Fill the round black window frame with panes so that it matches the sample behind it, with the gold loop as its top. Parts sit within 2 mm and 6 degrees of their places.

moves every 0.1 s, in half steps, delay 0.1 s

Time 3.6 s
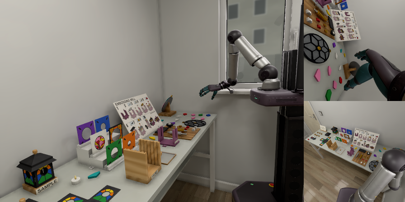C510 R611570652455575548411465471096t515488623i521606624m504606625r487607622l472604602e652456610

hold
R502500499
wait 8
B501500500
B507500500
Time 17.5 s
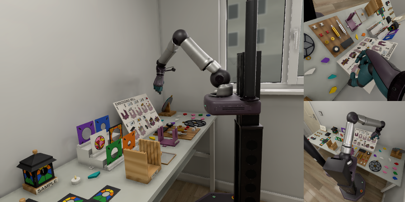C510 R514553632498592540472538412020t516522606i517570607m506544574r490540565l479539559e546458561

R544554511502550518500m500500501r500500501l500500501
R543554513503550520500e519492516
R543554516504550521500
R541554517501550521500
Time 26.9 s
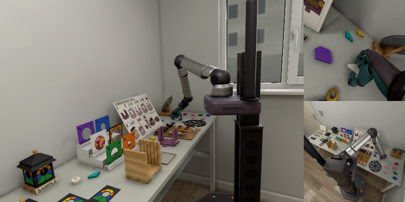C510 R547620661501600500420500560020t517522606i517571608m506544574r490540566l479539560e553493606

Rt500501500i500495500
Rt501503500i501495500
Rt501504500i501495500
Rt501505500i501495500
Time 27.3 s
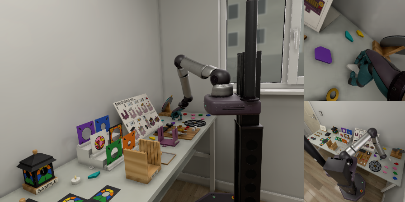C510 R547620661501600500420500560015t517524607i517565608m506544574r490540566l479539560e553493606

Rt499501499i500498498
R502500499t499503498i500496497m500500498r500500498l500501498
Rt500506497i501494496m500500497r500500497l501500497
Rt500505498m500500497r500500497l501500497
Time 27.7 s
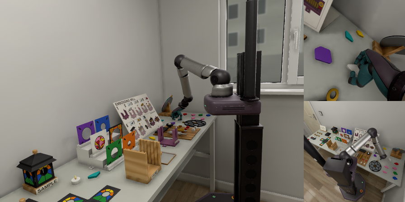C510 R547620661501600500420501560014t517525607i517565608m506544574r490540566l479539559e553493606

Rt500502499i501494498m500500497r500500497l501501497
Rt499500499i500496498m500500497r500500497l501500497
Rm500500497r500500497l500500498
Rm500500497r500501498l500501498
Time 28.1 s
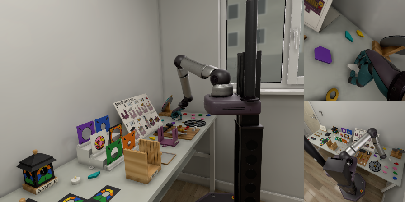C510 R547620661501600500420500560014t518526607i517565608m506544570r490540562l479540555e553493606

hold
hold
R502482496
R504462495
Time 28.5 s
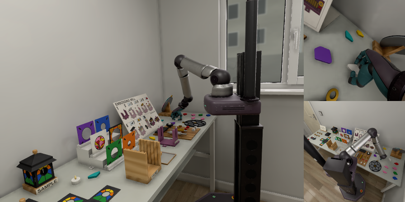C510 R547620661501600500420501560014t517525606i517565608m506544567r490541560l479541554e553493606

R509428492510492501500
R519406486518482503500
R542406469525476503500
R569424455529472501500
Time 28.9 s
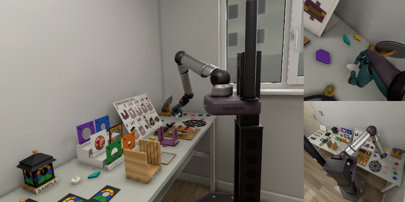C510 R548610660500600505417497556014t517525606i517565608m506544567r490541560l479541554e553487603

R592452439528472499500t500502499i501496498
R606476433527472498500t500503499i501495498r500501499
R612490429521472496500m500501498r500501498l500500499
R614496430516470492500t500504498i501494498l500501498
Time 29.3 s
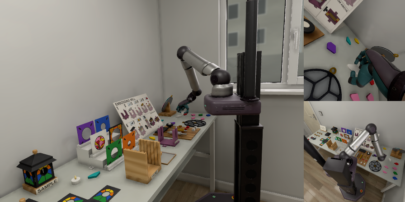C510 R561603652498598520410490542014t517526607i518565608m506544567r490541559l479541554e557479601

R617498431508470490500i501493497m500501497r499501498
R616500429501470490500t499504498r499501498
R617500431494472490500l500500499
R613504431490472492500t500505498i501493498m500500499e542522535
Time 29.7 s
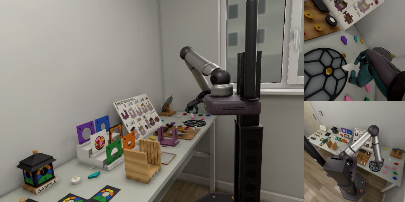C510 R579603642499597525404492527009t517528606i518561606m506545564r490542557l478542552e563480605

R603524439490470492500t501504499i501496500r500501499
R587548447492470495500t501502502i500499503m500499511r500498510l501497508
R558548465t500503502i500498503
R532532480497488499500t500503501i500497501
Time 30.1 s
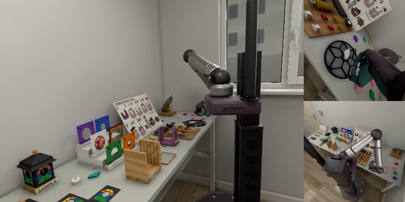C510 R594607633500598520401497512003t518532606i519557607m506543569r490541562l479539555e570485611

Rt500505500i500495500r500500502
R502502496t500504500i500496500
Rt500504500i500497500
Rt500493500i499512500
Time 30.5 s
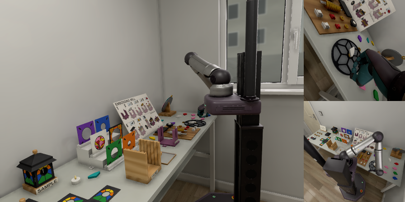C510 R596609632499598520400497509000t518537607i519552608m506544574r490540566l479539559e573489615

Rt499484499i498518499
Rt499485500i498518500
Rt499490500
Ri499505500
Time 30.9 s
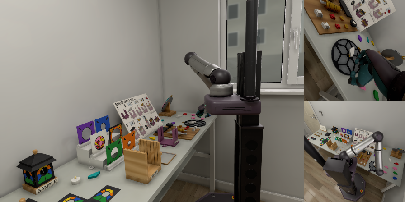C510 R596609632499598520400497509019t517523606i517570608m506544574r490540566l479539559e573489615

hold
hold
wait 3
R499490498498512501500
R493482497497524499500
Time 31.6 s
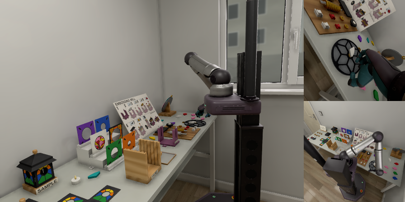C510 R596609632499598519400497509023t517521606i516573608m506544574r490540566l479539559e573489615

R486478497496536500500
R479480496496544500500
R474488495494548501500
R471492494494550501500
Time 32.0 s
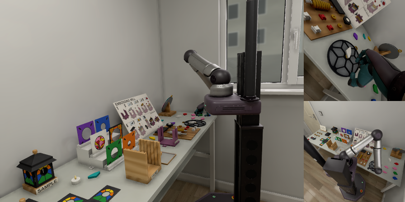C510 R594607631502599517404498527023t517521606i516573608m506544574r490540566l479539559e571486612

R468496494494552501500
R469498495495552503500
R466498495495552503500
R469498495495550503500
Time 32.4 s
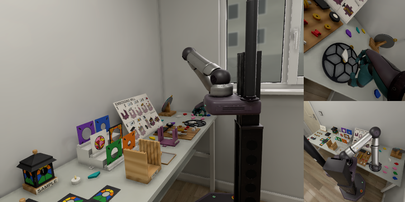C510 R590606631505599513414498552023t517521606i516573608m506544574r490540566l479539559e568481608

R468498494495550503500
R469500495496550505500
R469500495496550505500
R469498495496552505500
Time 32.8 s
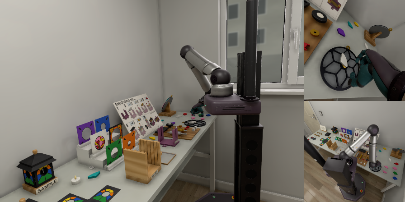C510 R585606630506599508431498573023t517521606i516573608m506544574r490540566l479539559e564478604

R471498494496552505500
R470498493497552507500
R470500493497550507500
R471502494497550507500
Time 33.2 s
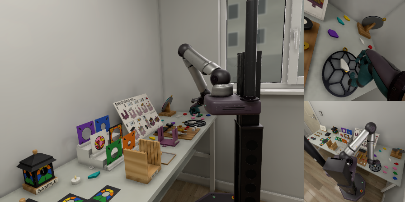C510 R580606629505600505453498588023t517521606i516573608m506544574r490540566l479539559e559475600

R474506495497550507500
R478512495497550507500
R484520496499548505500
R488524496499542505500
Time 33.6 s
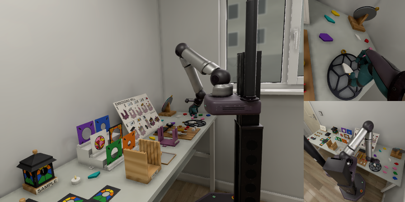C510 R576607629502600502478498598023t517521606i516573608m506544574r490540566l479539559e554474595

R495520496499530503500
hold
hold
R502500499
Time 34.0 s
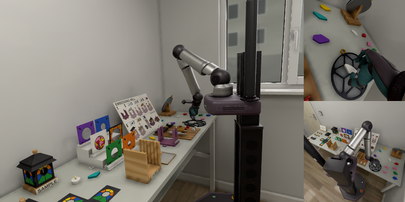C510 R575610628501600501494499600023t517521606i516573608m506544574r490540566l479539559e549477593

hold
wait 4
R502502499
R503506501502500499500
R503510501503502498500
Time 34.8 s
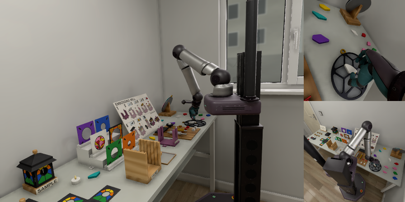C510 R575610628501600501495499600023t517521606i516573608m506544574r490540566l479539559e549477593

R504514502505502497500
R504514502
R505516501505502497500
R504514500
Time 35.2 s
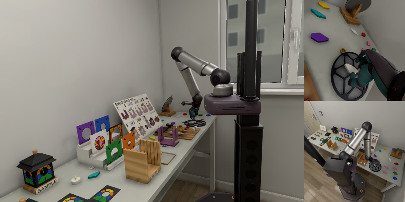C510 R575612629502600503495497600023t517521606i516573608m506544574r490540566l479539559e546480593

R504516500503502498500e475528497
R502516499e480524498
R502516499
R502516499
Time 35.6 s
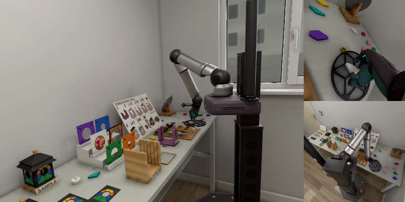C510 R575615629503600505496495600023t517521606i516573608m506544574r490540566l479539559e543484593

R502514499
R502512499
R502510499
hold
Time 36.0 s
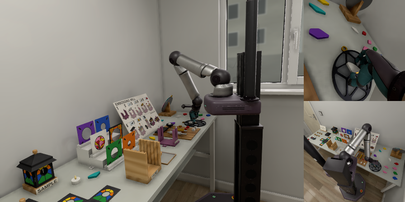C510 R575617629503600505496495600023t517521606i516573608m506544574r490540566l479539559e542487594

R502504499
R502504499
R502504499
hold
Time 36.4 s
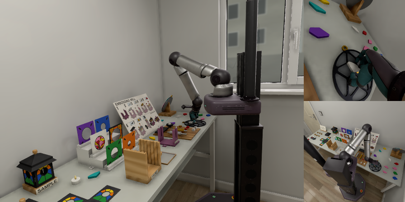C510 R575618629503600505496495600023t517521606i516573608m506544574r490540566l479539559e542488594

hold
hold
Rt501505500i501495500
hold
Ri501495500
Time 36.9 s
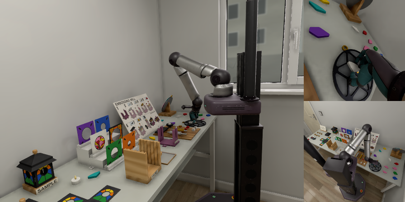C510 R575619629503600505496495600019t517523606i517571608m506544574r490540566l479539559e542489595

Rt500502500i500495500
Ri500495500
Rt499497500i500499500
Rt500500499i501498499m500500499r500500499
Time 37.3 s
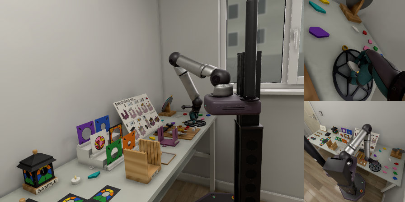C510 R575619629503600505496495600015t517525607i517566608m506544574r490540566l479539559e542489595

Rt500504498i501496497m500500497r500500497l500501498
Rl501500497
Rt500506499i500494498m500500497r500500497l501501497
Rm500500497r500500497l501501497
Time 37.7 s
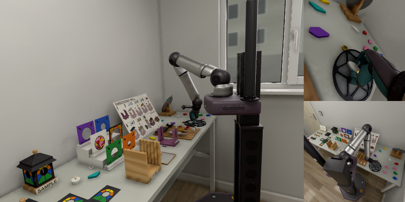C510 R575619629503600505496495600014t517526606i518566607m506544571r490540563l479539557e542489595

Rm500500497
Ri501493498m500500497r500500497l500500498
hold
Rm500500497r500501497l500500498
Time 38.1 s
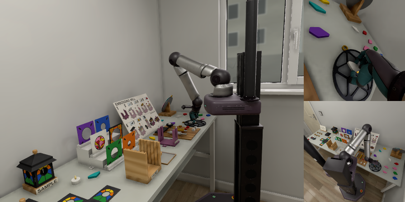C510 R575618629503600505496495600014t517526607i517566608m506544568r490540560l479540554e542489595

R502498499
R502490499i501494497m500500497r500501498l500501498
R502480499500498500500
R502472499500486500500
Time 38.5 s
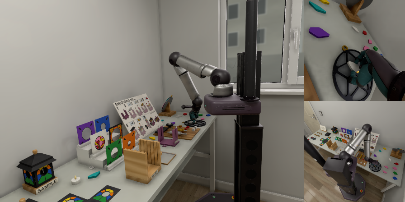C510 R575618629503600505496495600014t517526607i517566608m506544564r490541557l479540552e542489595

R500468500499474498500t500505497m500501499r500501499l500501499
R500468500498462497500
R498468501498454497500
R497468499499448494500
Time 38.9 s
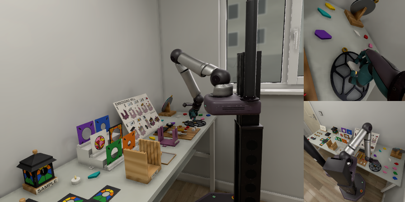C510 R575613629504600505483496598014t517526607i517566608m506545563r490542556l478542551e545484594

R497468499499446494500
R495470499499446494500t500503498i501494498r499501499
R491474501500446496500t500501499i501496499r500501500l500500501
R482482502498446497500m500499502r500500501l501499502
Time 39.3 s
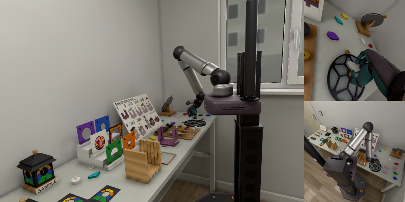C510 R574609629506600505456498590014t517526607i517566608m506545563r490543556l478542551e550479596

R479488504500446496500m500499503r500499502
R473494502500446496500r500499502l501499502
R472498503501446495500m500500502r500499502
R470498504501446495500
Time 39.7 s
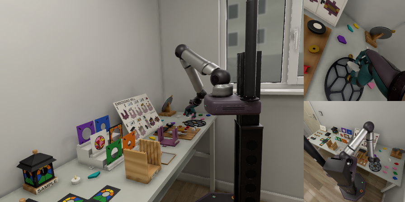C510 R572607630507600507435499576014t517526607i518566608m506544566r490542558l479541553e554476596

R470500504501446495500
R472500503501446495500
R473502505501446495500
R478508502501446495500m500500499r500500499e493516507
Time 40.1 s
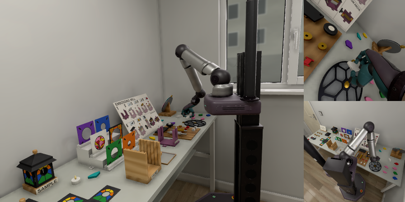C510 R566607631508599510415502552014t517526607i518566608m506544567r490541559l479540554e554476597

R482516502501446495500e490526511
R488522500502444496500t499502498r500501499
R493526500502446496500m500500499l500501499
R497528499503450498500i500495498
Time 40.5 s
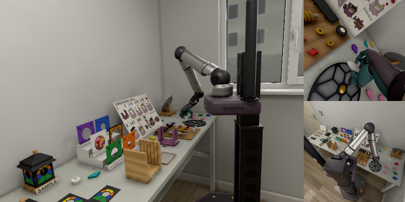C510 R563610632507599513403504525014t517526607i518566608m506544566r490542559l479540553e553479598

R499528498503458498500r500500499
R501520497503472498500
R501510497502484499500
hold
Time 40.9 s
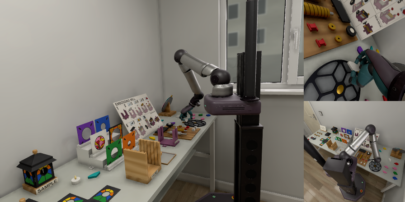C510 R563614632506599516400505504014t517526607i517566608m506544565r490542558l478541552e552485601

R502500499
hold
hold
hold
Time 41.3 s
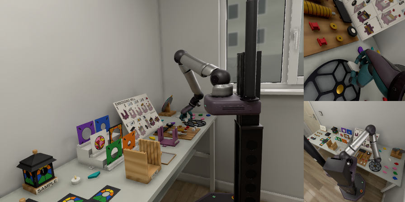C510 R563614632505599516400505502014t517526607i517566608m506544565r490542558l478541552e552485601

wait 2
R505508497501502502500
R507514496502502503500
R509520495
R504518495
R503514493
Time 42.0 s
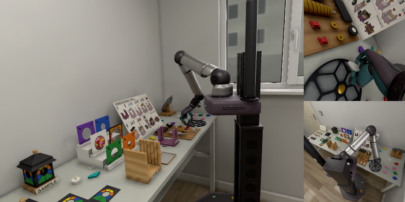C510 R563616631504598517400504503014t517526607i517566608m506544565r490542558l478541552e553487603

R499508491
R500504488498500501500
R500502488495500503500
R499504491486500504500
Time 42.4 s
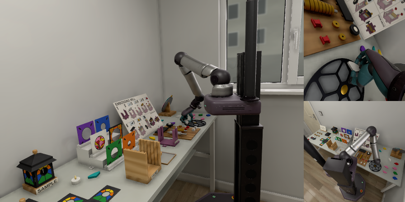C510 R563618631504598517400504503014t517526607i517566608m506544565r490542558l478541552e553489604

R501506497479500504500
R501506502473500505500
R504506502471500506500
R504504502477500505500
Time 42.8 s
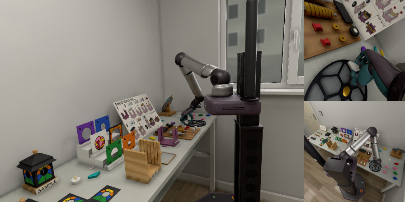C510 R563618629502600508400502503014t517526606i517566608m506544565r490542558l478541552e554490605

Rt500502499i501496499
Rt500501500i500499500
Rt500499500i500501500
Rt500496500i500503500
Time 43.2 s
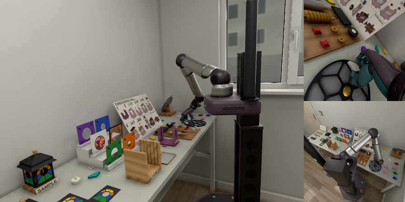C510 R563619630500600498400500503014t517527606i517566608m506544565r490542558l478541552e556492607

Rt499494502i499505500
Rt499494500i499507499m500499504r500498503l500498502
Rt500498500i499507500m500500506r500497504l500499504
Rm500500506r500499506
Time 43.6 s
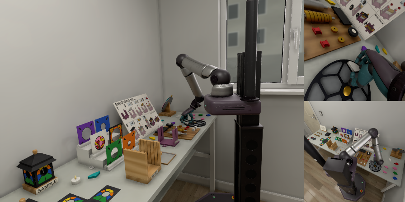C510 R563619630500600498400500503021t516521607i517571608m506544566r490541558l478541553e556492608

Ri500499500m500500505l500500502
Ri500498500r500501503l500500502
Rm500500502r500500502
Rl500500502
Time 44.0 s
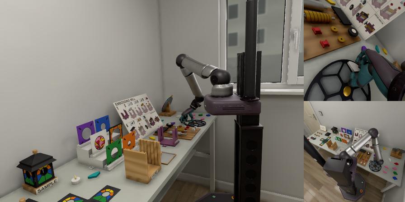C510 R563619630500600498400500503023t516521607i516573608m506543573r490540565l478540557e556492608

Rr500500501
Rl501499502
hold
R501494497
R501470497
R507448493501500497500
R535448474502500485500
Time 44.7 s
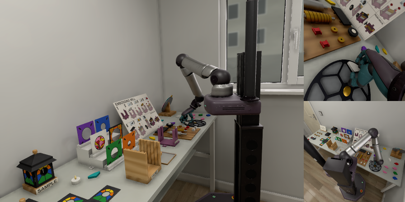C510 R563618629500600498400500503022t516521607i516573608m506544574r490540566l479539560e556491607

R565468453503500470500
R565498453503500470500
R544520468
R521528485
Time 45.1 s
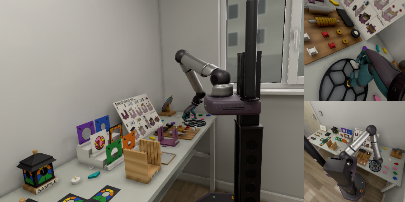C510 R570612625511599499401511503022t516521607i516573608m506544574r490540566l479539560e554485602

R509524495
R500514500
R495506503
R490502504
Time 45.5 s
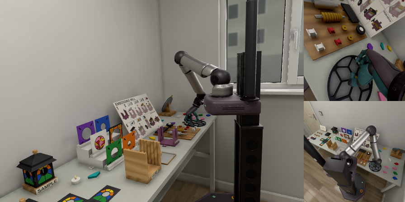C510 R573616623515599499401515503022t516521607i516573608m506544574r490540566l479539560e553487603

R490502506
R488502507
R490500506
R491500505
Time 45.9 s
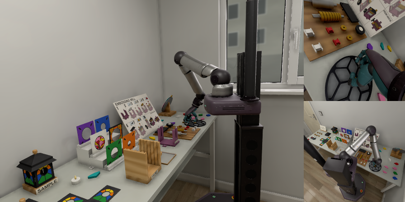C510 R571617624515599499401515503022t516521607i516573608m506544574r490540566l479539560e552488603

R497498502
R500492500
R501482497
R501470497
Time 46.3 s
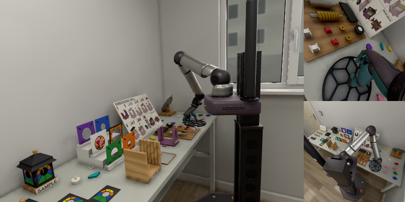C510 R570617625515599499401515503022t516521607i516573608m506544574r490540566l479539560e552487602

R501464497
R502470499
hold
hold
